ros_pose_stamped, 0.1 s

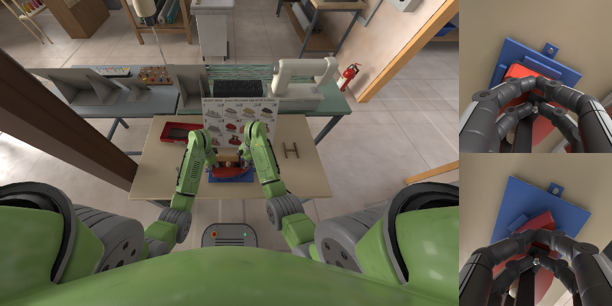R 464 -77 89, -5 10 -99, -90 -43 0, 0, tips 18 -6 146, 18 6 146, -18 12 146, -18 -10 147. L 448 89 88, 4 -11 -99, 90 43 -1, 0, tips 18 5 145, 18 -6 145, -18 -10 146, -18 10 146. Base. Head 0 60. Camera 99 1 827, 50 0 -87, 0 -100 0
right_pose: {position: {x: 0.4645, y: -0.0767, z: 0.0889}, orientation: {x: -0.844, y: 0.533, z: 0.048, w: 0.030}}
right_gripper: {position: 0.0000}
right_thumb: {thumb_x: 0.0183, thumb_y: -0.0060, thumb_z: 0.1460}
right_index: {index_x: 0.0184, index_y: 0.0060, index_z: 0.1458}
right_middle: {middle_x: -0.0184, middle_y: 0.0122, middle_z: 0.1463}
right_ring: {ring_x: -0.0184, ring_y: -0.0100, ring_z: 0.1466}
left_pose: {position: {x: 0.4485, y: 0.0894, z: 0.0882}, orientation: {x: 0.531, y: 0.845, z: -0.034, w: 0.047}}
left_gripper: {position: 0.0000}
left_thumb: {thumb_x: 0.0182, thumb_y: 0.0049, thumb_z: 0.1454}
left_index: {index_x: 0.0184, index_y: -0.0056, index_z: 0.1453}
left_middle: {middle_x: -0.0184, middle_y: -0.0101, middle_z: 0.1461}
left_ring: {ring_x: -0.0184, ring_y: 0.0101, ring_z: 0.1458}
base: {forward: 0.0000, left: 0.0000, turn_left: 0.000}
head: {pan: 0.001, tilt: 1.049}

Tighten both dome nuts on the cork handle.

right_pose: {position: {x: 0.4551, y: -0.0794, z: 0.0874}, orientation: {x: -0.674, y: 0.736, z: 0.039, w: 0.041}}
right_thumb: {thumb_x: 0.0183, thumb_y: -0.0047, thumb_z: 0.1451}
right_index: {index_x: 0.0184, index_y: 0.0038, index_z: 0.1449}
right_middle: {middle_x: -0.0184, middle_y: 0.0075, middle_z: 0.1452}
right_ring: {ring_x: -0.0184, ring_y: -0.0047, ring_z: 0.1445}
left_pose: {position: {x: 0.4577, y: 0.0905, z: 0.0877}, orientation: {x: 0.735, y: 0.675, z: -0.044, w: 0.040}}
left_thumb: {thumb_x: 0.0182, thumb_y: 0.0069, thumb_z: 0.1453}
left_index: {index_x: 0.0184, index_y: -0.0056, index_z: 0.1443}
left_middle: {middle_x: -0.0184, middle_y: -0.0061, middle_z: 0.1451}
left_ring: {ring_x: -0.0184, ring_y: 0.0061, ring_z: 0.1448}
base: {forward: 0.0000, left: -0.0001, turn_left: 0.000}
head: {pan: 0.001, tilt: 1.047}
